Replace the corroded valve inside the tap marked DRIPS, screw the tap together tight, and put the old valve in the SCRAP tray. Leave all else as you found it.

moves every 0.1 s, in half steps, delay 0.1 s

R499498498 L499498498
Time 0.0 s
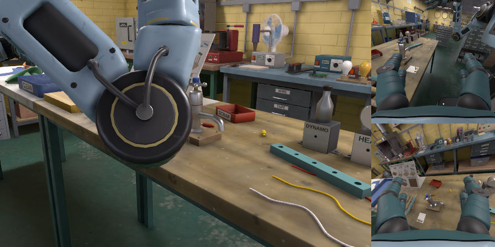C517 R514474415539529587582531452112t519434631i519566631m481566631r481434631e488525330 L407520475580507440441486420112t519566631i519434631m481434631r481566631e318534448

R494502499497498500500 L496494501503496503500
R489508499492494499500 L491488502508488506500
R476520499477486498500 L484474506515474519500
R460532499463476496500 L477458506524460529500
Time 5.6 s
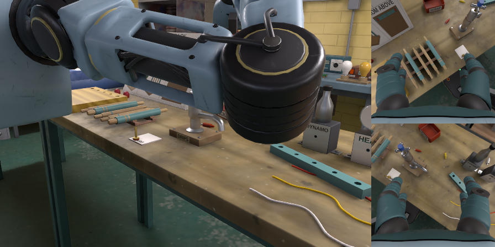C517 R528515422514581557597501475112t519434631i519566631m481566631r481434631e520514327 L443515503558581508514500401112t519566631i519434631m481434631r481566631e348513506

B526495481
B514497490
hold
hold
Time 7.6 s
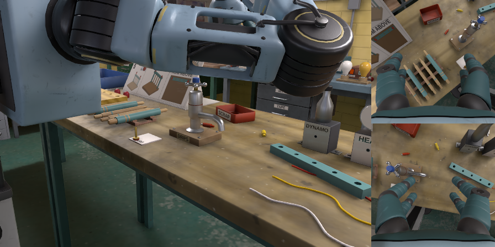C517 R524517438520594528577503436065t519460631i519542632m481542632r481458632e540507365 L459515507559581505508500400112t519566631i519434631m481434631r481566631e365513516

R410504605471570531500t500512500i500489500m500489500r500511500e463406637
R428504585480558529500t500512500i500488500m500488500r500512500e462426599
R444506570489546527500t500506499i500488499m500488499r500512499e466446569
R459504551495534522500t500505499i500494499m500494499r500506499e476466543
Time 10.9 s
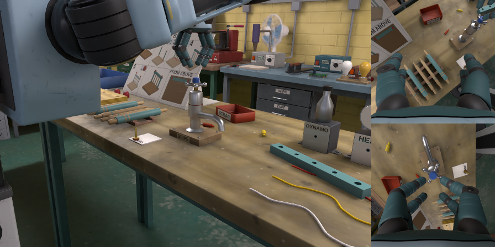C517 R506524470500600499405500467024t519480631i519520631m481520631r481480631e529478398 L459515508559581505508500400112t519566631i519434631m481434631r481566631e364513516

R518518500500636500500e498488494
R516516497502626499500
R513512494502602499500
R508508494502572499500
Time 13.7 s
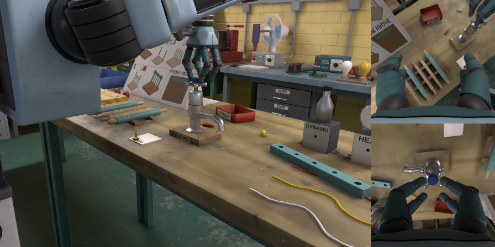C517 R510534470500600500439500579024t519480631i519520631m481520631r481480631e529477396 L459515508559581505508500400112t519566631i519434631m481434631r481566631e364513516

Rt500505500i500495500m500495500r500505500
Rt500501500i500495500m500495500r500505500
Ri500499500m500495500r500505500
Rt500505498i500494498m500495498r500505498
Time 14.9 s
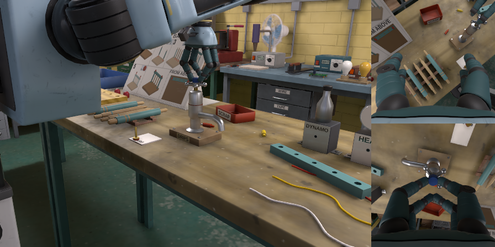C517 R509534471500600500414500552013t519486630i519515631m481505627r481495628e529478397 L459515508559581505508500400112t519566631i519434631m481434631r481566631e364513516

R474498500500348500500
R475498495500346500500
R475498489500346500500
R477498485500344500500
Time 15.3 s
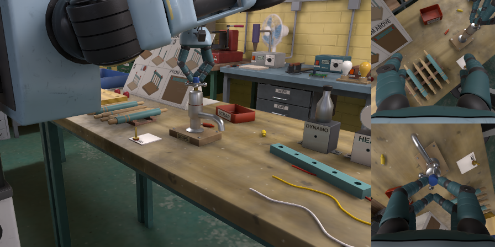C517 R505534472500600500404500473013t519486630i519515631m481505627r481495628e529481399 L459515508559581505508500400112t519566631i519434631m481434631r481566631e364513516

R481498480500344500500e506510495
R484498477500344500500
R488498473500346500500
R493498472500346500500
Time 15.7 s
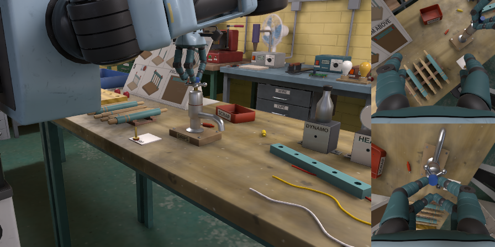C517 R502534469500600500457500410013t519486630i519515631m481505627r481495628e530483398 L459515508559581505508500400112t519566631i519434631m481434631r481566631e364513516

R500498472500346500500
R506498472500344500500
R510498474500344500500
R514498476500344500500
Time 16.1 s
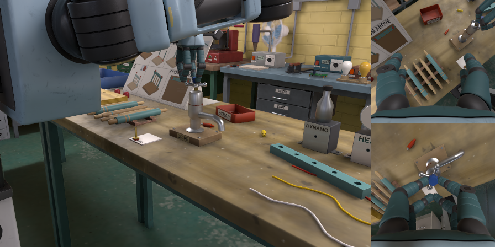C517 R502534465500600500539500408013t519486630i519515631m481506627r481495628e532486396 L459515508559581505508500400112t519566631i519434631m481434631r481566631e364513516

R518498480500346500500
R521498485500346500500
R522498489500346500500e505508491
R525498495500344500500
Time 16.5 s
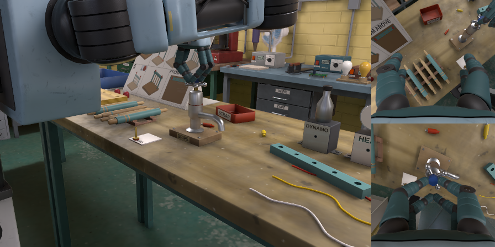C517 R505534463500600500594500467013t519486630i519515631m481506627r481495628e534489393 L459515508559581505508500400112t519566631i519434631m481434631r481566631e364513516

R524498501500344500500
R522498505500344500500
R520498509500344500500
R517498514502344499500
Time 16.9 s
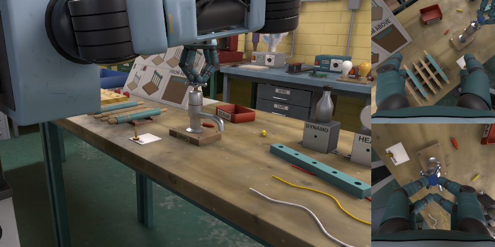C517 R509534463500600500587501549013t519486630i519515631m481506627r481495628e535491392 L459515507559581505508500400112t519566631i519434631m481434631r481566631e364513516

R514498517502346499500
R510498518502350499500
R504498517500370500500
R501498514500398500500
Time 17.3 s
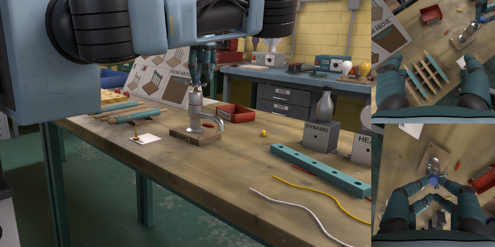C517 R511534466500600500523500597013t519486630i519515631m481506627r481495628e534492394 L459515508559581505508500400112t519566631i519434631m481434631r481566631e364513516

R499500508500432500500
hold
R500498500500484500500
hold
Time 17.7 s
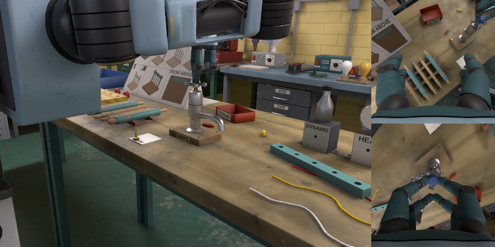C517 R511534468500600500486500599013t519486630i519515631m481506627r481495628e533493396 L459515508559581505508500400112t519566631i519434631m481434631r481566631e364513516

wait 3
Rt500508497i500487495m500492496r500508496
Rt500501500i500500499m500501500r500501500
Rt500498500i500502500m500502500r500498500
Rt500496500i500504500m500504500r500496500
Rt500496500i500504500m500504500r500495500
Rm500503500
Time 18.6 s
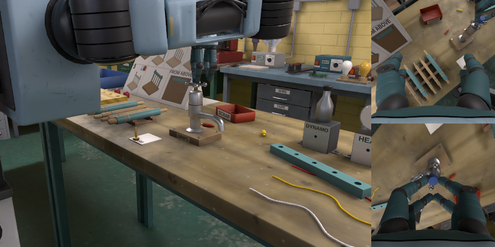C517 R511534468500600500485500599018t519483631i519517631m481508628r481493628e533493396 L459515508559581505508500400112t519566631i519434631m481434631r481566631e364513516

Ri500501500m500506501r500493501
Rt500499500i500501500m500507502r500492502
R499498496500510500500m500508502r500492502
R499496493500532500500t500499500m500506502r500494502
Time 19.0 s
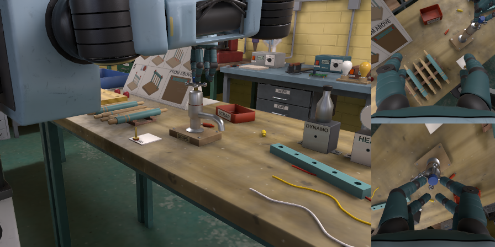C517 R511534468500600500485500599023t519481631i519520631m481514629r481486629e533493396 L459515508559581505508500400112t519566631i519434631m481434631r481566631e364513516

R500494487500564500500e504492489
R498494481500600500500m500503501e506488482
R494496477502628499500r500498501
R490498475502644499500
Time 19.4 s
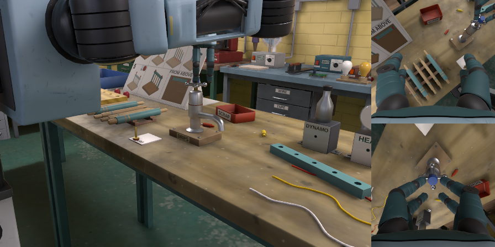C517 R511534467500600499512501599025t519480631i519520631m481519630r481481631e534492395 L459515508559581505508500400112t519566631i519434631m481434631r481566631e364513516

R487498477500650500500
R483500480501654502500
R480498485501654502500
R475498489500654500500
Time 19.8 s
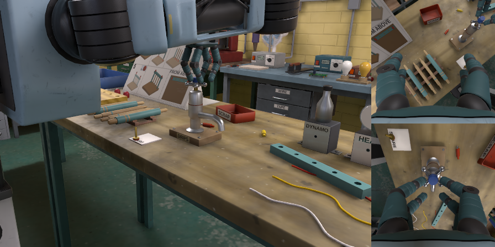C517 R510534464500600500579500561025t519480631i519520631m481520631r481480631e535491392 L459515508559581505508500400112t519566631i519434631m481434631r481566631e364513516

R475498495500654500500e495484504
R475500498500654500500e494482508
R477500503500654500500e492482512
R478498508500654500500e492484512
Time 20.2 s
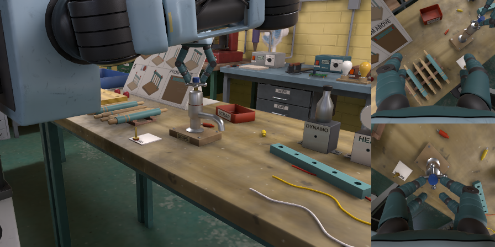C517 R506534463500600500598500482025t519480631i519520631m481520631r481479631e534489392 L459515508559581505508500400112t519566631i519434631m481434631r481566631e364513516

R482498512501654502500e488482517
R486500517501654502500
R490498519500654500500
R494500521500654500500
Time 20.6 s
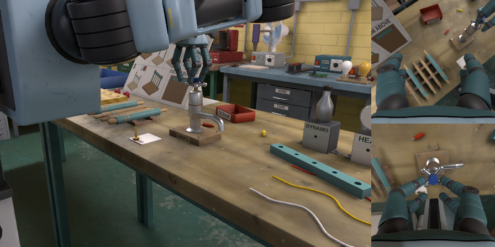C517 R503533465500600500553500415025t519480631i519520631m481520631r481479631e533486395 L459515508559581505508500400112t519566631i519434631m481434631r481566631e364513516

R499498521500654500500
R504498520500654500500
R510500518500654500500
R511500517500654500500
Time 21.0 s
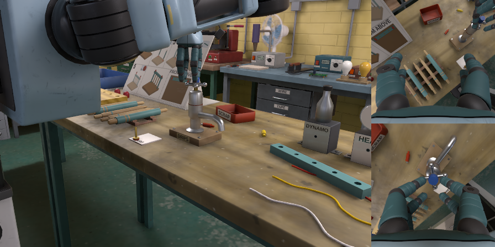C517 R502533469500600500472500404025t519480631i519520631m481520631r481479631e531484398 L459515508559581505508500400112t519566631i519434631m481434631r481566631e364513516

R517498514502654499500
R520498509502654499500
R522498505500654500500e494480499
R523500499500654500500
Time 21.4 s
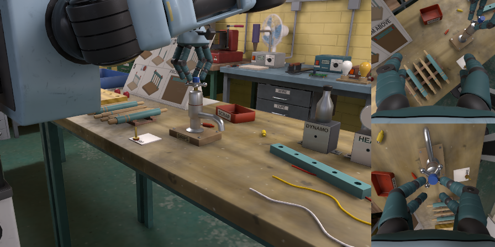C517 R505533471500600500410500457025t519480631i519520631m481520631r481479631e529482399 L459515508559581505508500400112t519566631i519434631m481434631r481566631e364513516

R523500497500652500500
R524502491500648500500
R520502489500628500500
R514502489500600500500
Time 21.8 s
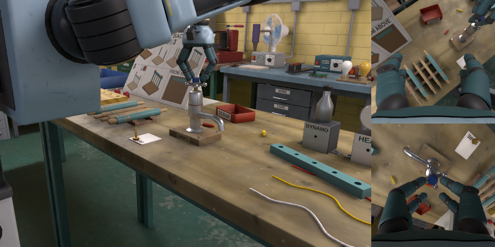C517 R508534472500600500407500537025t519480631i519520631m481520631r481479631e529479398 L459515508559581505508500400112t519566631i519434631m481434631r481566631e364513516

R510502490500566500500
R504502492500536500500
hold
hold
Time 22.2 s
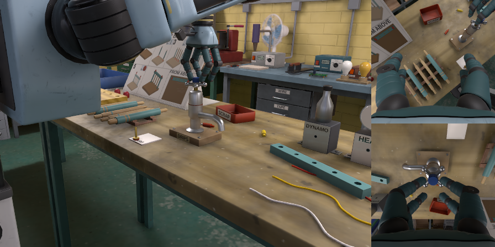C517 R510534470500600500433500574025t519480631i519520631m481520631r481479631e529477396 L459515508559581505508500400112t519566631i519434631m481434631r481566631e364513516

hold
hold
Rt500505500i500495500m500496500r500506500
Ri500491500
Ri500496500m500496500
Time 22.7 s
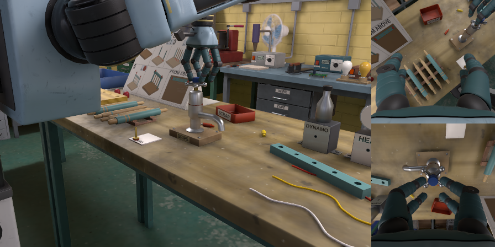C517 R510534470500600500434500575023t519480631i519520631m481520631r481480631e529477396 L459515508559581505508500400112t519566631i519434631m481434631r481566631e364513516

Rt500505500i500496500m500496500r500506500
R500498497t500499500i500501500m500496500
Rm500496500
Rt500502499i500498499m500499500
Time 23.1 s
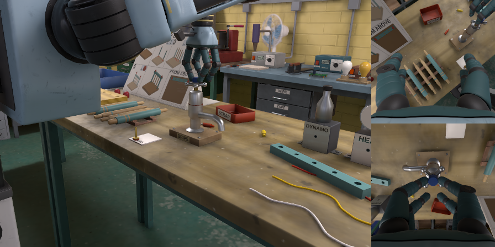C517 R510534470500600500434500575016t519484631i519516631m481515631r481487631e529477396 L459515508559581505508500400112t519566631i519434631m481434631r481566631e364513516

Rt500506499i500492498m500496499r500505498
Rt500509497i500487495m500492496r500510495
Rt500510496i500485494m500489495r500512494
R499498498502498499500i500486495
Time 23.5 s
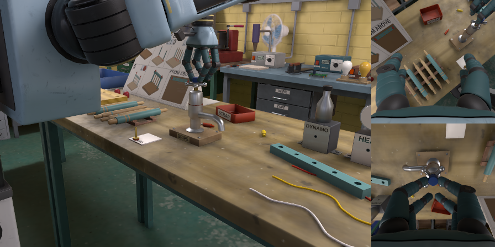C517 R510534470500600500434500575014t519485631i519515631m481509629r481494629e529477396 L459515508559581505508500400112t519566631i519434631m481434631r481566631e364513516

R497498500502478499500t500509497
R494498502502454499500
R487498506500416500500
R482498507500384500500
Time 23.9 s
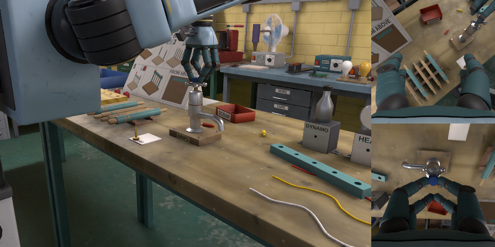C517 R510534471500600500424500565013t519486631i519515631m481508628r481495628e529478396 L459515508559581505508500400112t519566631i519434631m481434631r481566631e364513516

R478498505500362500500
R474498500500352500500
R475498495500348500500
R475498492500346500500
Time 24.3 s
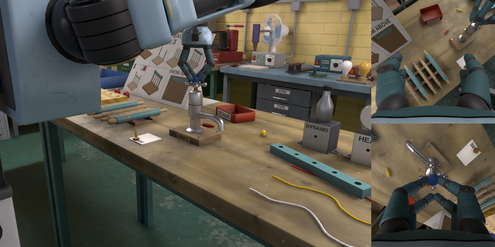C517 R507534472500600500400500499013t519485631i519515631m481508628r481495628e529480398 L459515508559581505508500400112t519566631i519434631m481434631r481566631e364513516

R477498485500346500500
R480498482500346500500e505510496
R484498477500348500500
R488498476500348500500
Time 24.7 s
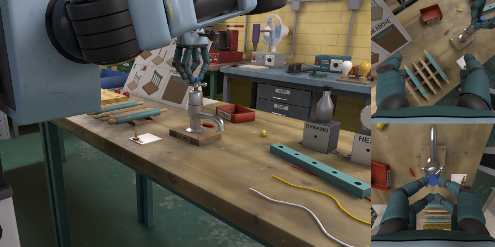C517 R503534470500600500434500425013t519485631i519515631m481508628r481495628e530483399 L459515508559581505508500400112t519566631i519434631m481434631r481566631e364513516

R493498472500346500500
R498498473500346500500
R503498472500346500500
R507498474500346500500
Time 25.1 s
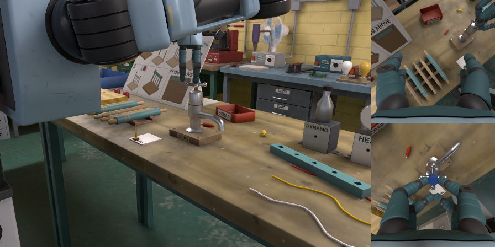C517 R502534467500600500511500401013t519485631i519515631m481508628r481495628e532485396 L459515508559581505508500400112t519566631i519434631m481434631r481566631e364513516

R512498477500346500500
R516498479500346500500
R520498483502346499500e509510485
R521498488502348499500
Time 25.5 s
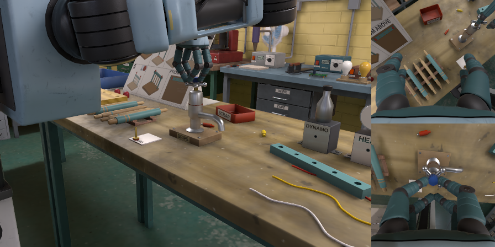C517 R504534463500600500581500442013t519485631i519515631m481508628r481495628e534488394 L459515508559581505508500400112t519566631i519434631m481434631r481566631e364513516

R523498494500346500500
R524498498500346500500
R524498504500346500500
R522498508500346500500
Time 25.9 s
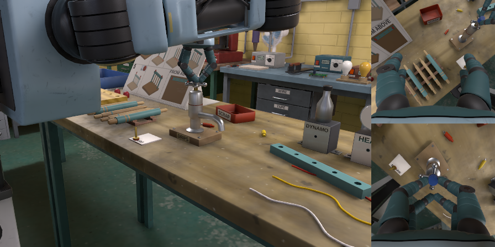C517 R508534463500600500598500521013t519485631i519515631m481508628r481495628e535490392 L459515507559581505508500400112t519566631i519434631m481434631r481566631e364513516

R519498513502346499500
R516498516502346499500
R512498518502350499500
R507498518500360500500
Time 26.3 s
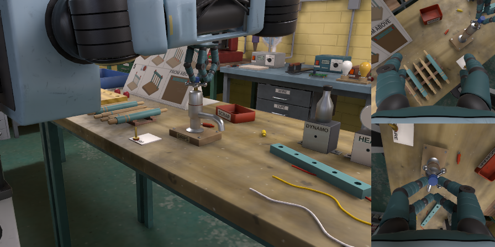C517 R511534465500600500550500587013t519485631i519515631m481508628r481495628e535492393 L459515507559581505508500400112t519566631i519434631m481434631r481566631e364513516

R503498516500386500500
R502498512500416500500
R499498506500448500500
hold
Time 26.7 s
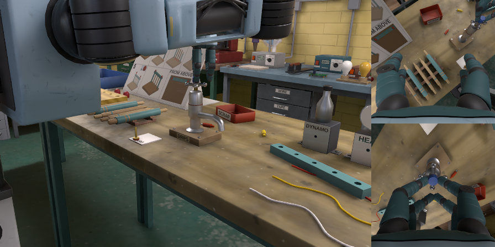C517 R511534468500600500492500600013t519485631i519515631m481508628r481495628e534493396 L459515508559581505508500400112t519566631i519434631m481434631r481566631e364513516

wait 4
Rt500505498i500493497m500497499r500503499
Rt501500500i500501500m500501500r500501500
Rt500498500i500502500m500502500r500498500
Rt500496500i500504500m500504500r500496500
Rt499494500i500505500m500507501r500490501
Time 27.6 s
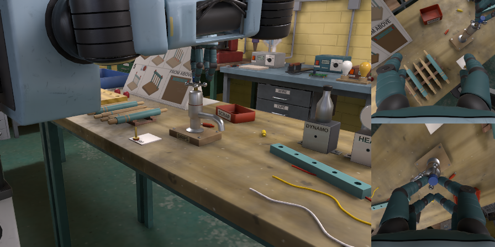C517 R511534468500600500484500599016t519484631i519517631m481509629r481495628e533493396 L459515508559581505508500400112t519566631i519434631m481434631r481566631e364513516

Rm500508502r500488502
Rt500498500i500502500m500508502r500489502
hold
R499498496502512499500m500504501r500495501e500492497
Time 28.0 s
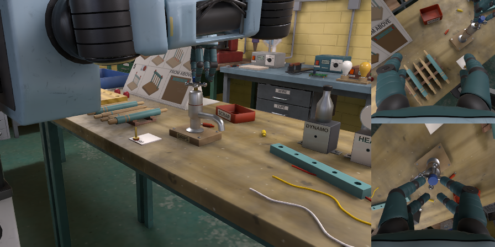C517 R511534468500600500484500599026t518479631i519521631m481516630r481484630e533493396 L459515508559581505508500400112t519566631i519434631m481434631r481566631e364513516

R501496492502532499500
R500494487500564500500r500498501
R498494481500600500500
R494496477500628500500
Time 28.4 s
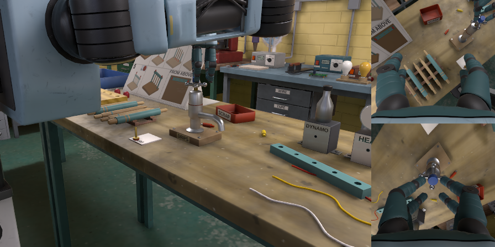C517 R511534467500600500498500600026t519479631i519521631m481520631r481480631e534492395 L459515508559581505508500400112t519566631i519434631m481434631r481566631e364513516

R490498475500644500500
R487498477501652502500
R482498481501654502500
R480498485500654500500e499484496
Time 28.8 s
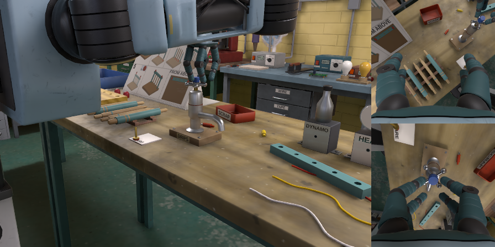C517 R510533464500600500565500576026t519479631i519521631m481520631r481479631e535491393 L459515508559581505508500400112t519566631i519434631m481434631r481566631e364513516

R477500488500654500500
R476498493500654500500
R476500499500654500500
R477498503500654500500
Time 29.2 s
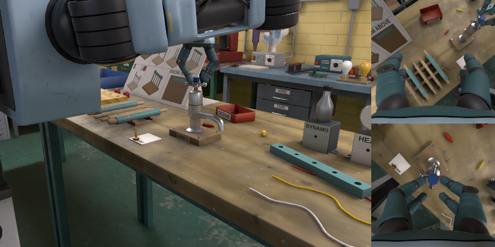C517 R507533463500600500600500503026t519479631i519521631m481520631r481479631e535489392 L459515508559581505508500400112t519566631i519434631m481434631r481566631e364513516

R478498508500654500500
R480498514501654502500
R486500517501654502500e487480519
R490500519500654500500
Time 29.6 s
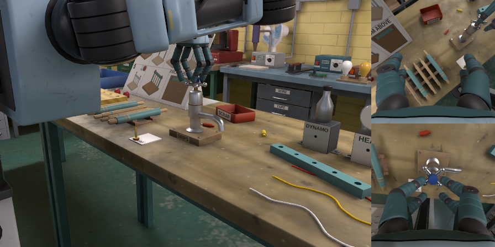C517 R503533464500600500569500428026t519479631i519521631m481520631r481479631e533487394 L459515508559581505508500400112t519566631i519434631m481434631r481566631e364513516

R494498521500654500500
R498498520500654500500
R504498520502654499500
R510500518500654500500
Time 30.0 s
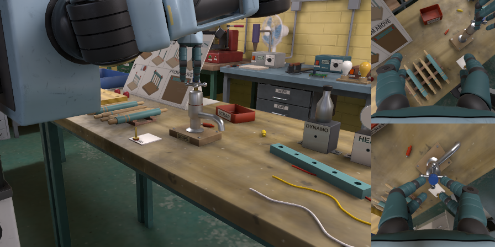C517 R502533468500600500492500400026t519479631i519521631m481520631r481479631e531484397 L459515508559581505508500400112t519566631i519434631m481434631r481566631e364513516

R514500517500654500500
R517500514500654500500
R519498510502654499500
R522498505502654499500e495480497
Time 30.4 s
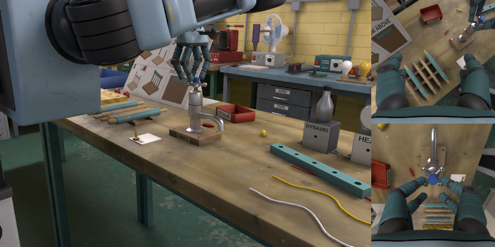C517 R504533471500600500421500439026t519479631i519521631m481520631r481479631e530482399 L459515508559581505508500400112t519566631i519434631m481434631r481566631e364513516

R523498499502654499500e496478493
R525500495500652500500
R522500489501648502500
R520502489501630502500
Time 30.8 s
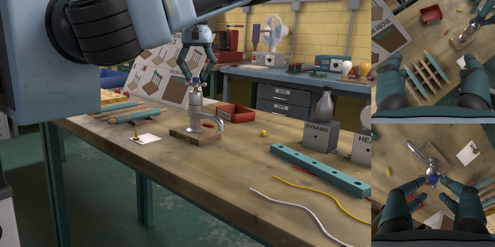C517 R508533472500600500402500518026t519479631i519521631m481520631r481479631e529479398 L459515508559581505508500400112t519566631i519434631m481434631r481566631e364513516

R514504489500600500500
R508502491500566500500
R502502493500536500500
hold
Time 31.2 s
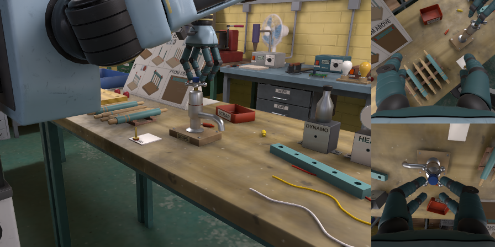C517 R510534471500600500430500571026t519479631i519521631m481520631r481479631e529477396 L459515508559581505508500400112t519566631i519434631m481434631r481566631e364513516

R500500497
hold
hold
Rt500505500i500494500m500496500r500505500
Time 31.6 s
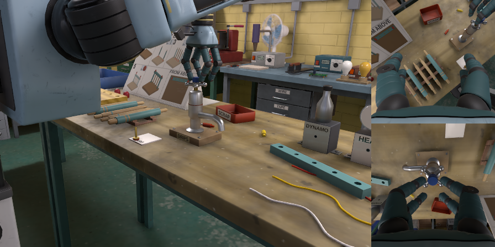C517 R510534470500600500435500576026t519479631i519521631m481520631r481479631e529477396 L459515508559581505508500400112t519566631i519434631m481434631r481566631e364513516

hold
Rt500505500i500494500m500496500r500505500
Rt500505500i500494500m500496500r500505500
Rt500501500i500499500m500496500r500505500
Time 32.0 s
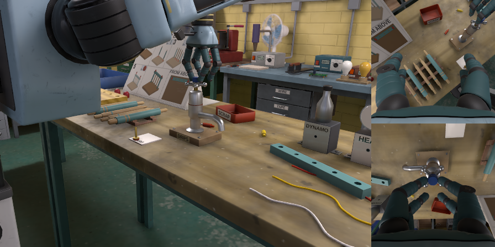C517 R510534470500600500435500576016t519483631i519516632m481516631r481484631e529477396 L459515508559581505508500400112t519566631i519434631m481434631r481566631e364513516

Rm500496500
Rt500503499i500495498m500499500r500502499
Rt500507497i500490496m500495497r500506497
Rt500510496i500485494m500491495r500510495
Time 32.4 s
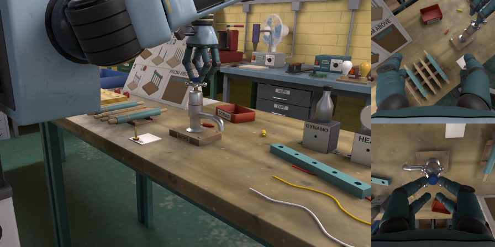C517 R510534470500600500435500576015t519484632i519515632m481513631r481488631e529477396 L459515508559581505508500400112t519566631i519434631m481434631r481566631e364513516

Rt500511496i500484494m500490495r500510495
R499498498500488500500t500510497i500485494m500493497
R496498501500468500500r500504498
R491498502500436500500
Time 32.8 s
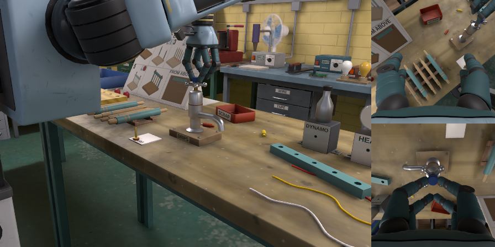C517 R510534471500600500432500574013t519485631i519515631m481507627r481494628e529477396 L459515508559581505508500400112t519566631i519434631m481434631r481566631e364513516

R485498504500400500500
R481498505500372500500
R477498503500356500500
R475500498500348500500
